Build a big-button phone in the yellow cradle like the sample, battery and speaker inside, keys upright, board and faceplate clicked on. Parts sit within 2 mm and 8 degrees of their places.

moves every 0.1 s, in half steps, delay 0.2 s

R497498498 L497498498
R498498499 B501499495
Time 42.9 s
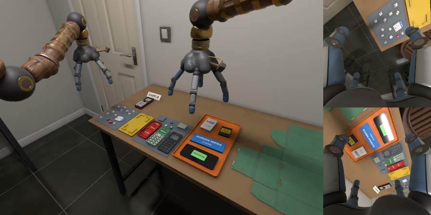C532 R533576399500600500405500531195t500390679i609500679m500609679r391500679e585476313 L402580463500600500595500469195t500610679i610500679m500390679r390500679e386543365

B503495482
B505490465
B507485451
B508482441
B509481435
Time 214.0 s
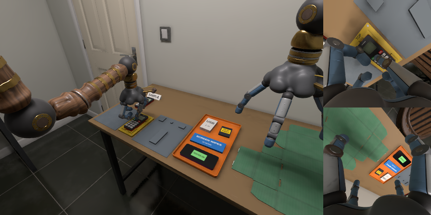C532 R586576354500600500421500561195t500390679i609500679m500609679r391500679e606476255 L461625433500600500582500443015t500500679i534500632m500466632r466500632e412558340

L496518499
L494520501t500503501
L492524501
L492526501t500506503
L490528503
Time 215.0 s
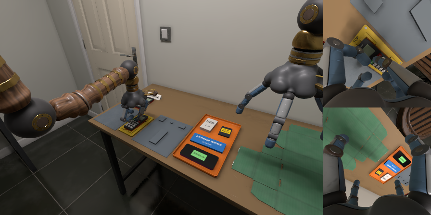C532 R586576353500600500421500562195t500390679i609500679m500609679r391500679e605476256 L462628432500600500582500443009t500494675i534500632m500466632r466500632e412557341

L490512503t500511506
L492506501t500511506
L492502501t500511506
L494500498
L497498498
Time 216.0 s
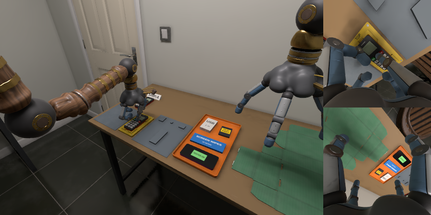C532 R586576354500600500421500561195t500390679i609500679m500609679r391500679e606476256 L460626433500600500582500443022t500507682i534500632m500466632r466500632e412558341

Lt500493497
hold
L498482496t500497499
L496452492t500499499
L488434472
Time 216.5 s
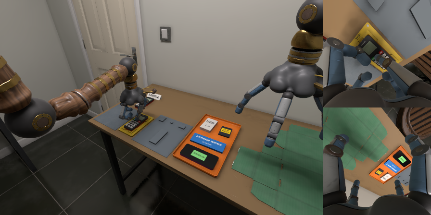C532 R586576354500600500421500562195t500390679i609500679m500609679r391500679e606476255 L460625433500600500582500443016t500501680i534500632m500466632r466500632e412558341

L477434439
L472440419
L470450418
L477466439
L488486469
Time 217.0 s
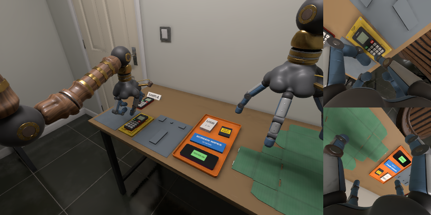C532 R586576354500600500421500561195t500390679i609500679m500609679r391500679e606476255 L457610422500600501582500443015t500500679i534500632m500466632r466500632e406559332

L497496490
L498500499
hold
hold
hold
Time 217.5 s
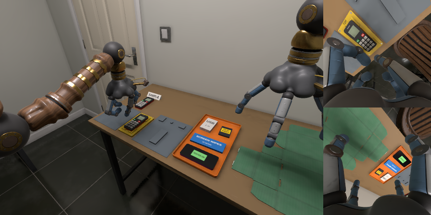C532 R586576354500600500421500562195t500390679i609500679m500609679r391500679e606476256 L454605414500600500582500443015t500500679i534500632m500466632r466500632e402559326

hold
Lm500500501r500500501
Lt500516506i504500513m500496513r496500513
Lt500546512i524500537m500476537r476500537
Lt500583507i555500545m500445545r445500545
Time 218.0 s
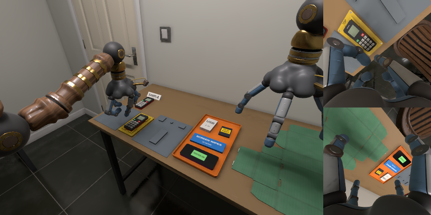C532 R586576354500600500421500561195t500390679i609500679m500609679r391500679e606476256 L454605413500600500582500443015t500500679i534500632m500466632r466500632e402559326

Lt500582497i568500530m500432530r432500530
Lt500561489
hold
Lt500513495i508500499m500492499r492500499
Lt500505497m500497499
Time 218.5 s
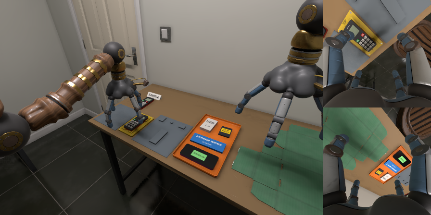C532 R586576354500600500421500561195t500390679i609500679m500609679r391500679e606476256 L454605413500600500582500443165t500589687i595500681m500405681r405500681e402559326

hold
hold
Lt500499500
Lt500499501
hold
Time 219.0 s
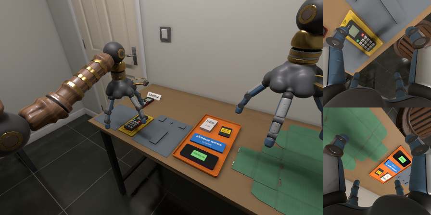C532 R586576354500600500421500561195t500390679i609500679m500609679r391500679e606476256 L454605413500600500582500443195t500610678i610500679m500391679r390500679e402559326

hold
hold
hold
hold
hold
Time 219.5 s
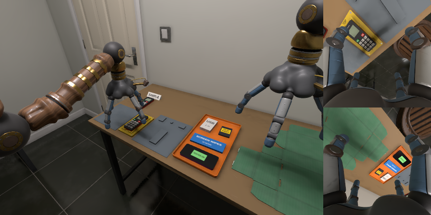C532 R586576354500600500421500561195t500390679i609500679m500609679r391500679e606476256 L454605413500600500582500443195t500609679i610500679m500391679r390500679e402559326

hold
hold
hold
hold
hold
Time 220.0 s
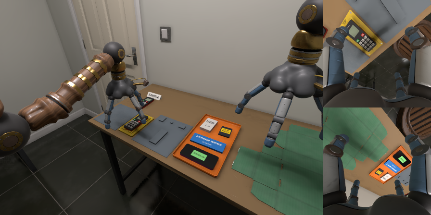C532 R586576354500600500421500561195t500390679i609500679m500609679r391500679e606476256 L454605413500600500582500443195t500609679i610500679m500391679r390500679e402559326

done
